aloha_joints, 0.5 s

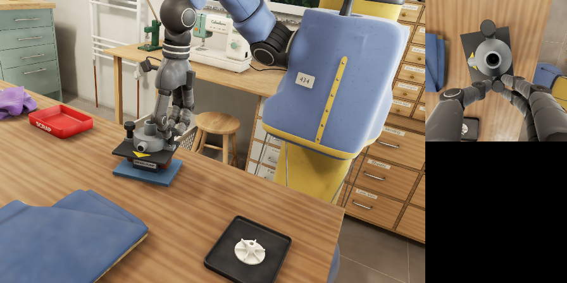R joints 140 29 -135 111 -60 34 -24, 714 -189 935, 0 -1 -100, -99 -14 0, 16, tips 0 -19 176, 15 19 178, -15 20 178. Torso joints 460. Camera 1272 257 1285, -77 -45 -46, -55 83 11
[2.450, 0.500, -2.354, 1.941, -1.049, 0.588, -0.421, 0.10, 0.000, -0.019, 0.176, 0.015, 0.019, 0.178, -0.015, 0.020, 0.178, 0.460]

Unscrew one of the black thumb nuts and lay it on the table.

[2.502, 0.457, -2.439, 1.947, -0.952, 0.623, -1.235, 0.00, 0.000, -0.006, 0.171, 0.015, 0.008, 0.174, -0.015, 0.011, 0.175, 0.459]
